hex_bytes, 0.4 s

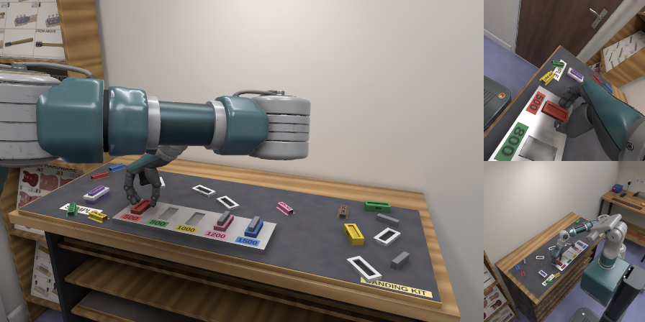R -238 410 795, -3 100 -6, -94 -1 35, 33, tips 15 22 125, 24 69 126, 6 70 125, -10 42 58, -22 41 53. Base. Camera 456, 0 36 93, 100 -1 0

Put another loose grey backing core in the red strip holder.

7008CB70D8157418B19918008008007F37FD80080080880D8017FA8267FE80081D800800800
